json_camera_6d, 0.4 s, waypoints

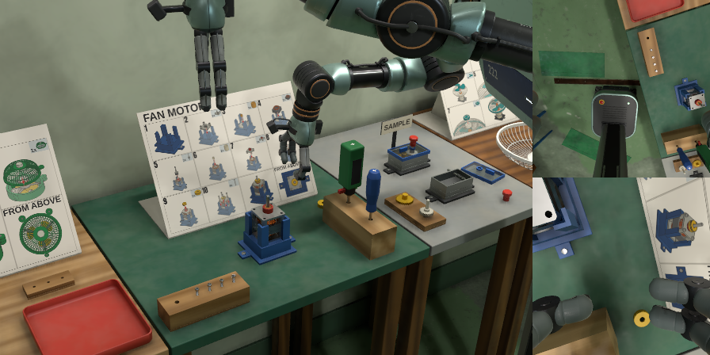R 61 -18 1693, -17 81 56, -29 -58 76, 40, tips 0 -29 130, 12 27 131, -12 28 131. L -91 -148 1110, -2 87 50, -20 -49 85, 126, tips 0 75 145, 12 -74 147, -12 -74 147. Base. Camera 964, 1 -87 -49
{"right": {"position": [0.061, -0.018, 1.693], "rotation": [-0.942, 0.033, -0.334, -0.290, -0.582, 0.760], "gripper": 0.040, "thumb": [0.000, -0.029, 0.130], "index": [0.012, 0.027, 0.131], "middle": [-0.012, 0.028, 0.131]}, "left": {"position": [-0.091, -0.148, 1.110], "rotation": [-0.980, 0.083, -0.178, -0.196, -0.490, 0.849], "gripper": 0.126, "thumb": [0.000, 0.075, 0.145], "index": [0.012, -0.074, 0.147], "middle": [-0.012, -0.074, 0.147]}, "base": [0.000, 0.000, 0.000]}

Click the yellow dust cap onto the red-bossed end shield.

{"right": {"position": [0.090, -0.013, 1.748], "rotation": [-0.984, -0.168, 0.053, 0.134, -0.517, 0.845], "gripper": 0.040, "thumb": [0.000, -0.030, 0.129], "index": [0.012, 0.027, 0.130], "middle": [-0.012, 0.028, 0.131]}, "left": {"position": [-0.091, -0.148, 1.110], "rotation": [-0.980, 0.083, -0.178, -0.196, -0.490, 0.849], "gripper": 0.126, "thumb": [0.000, 0.075, 0.145], "index": [0.012, -0.074, 0.147], "middle": [-0.012, -0.074, 0.147]}, "base": [0.000, 0.000, 0.000]}
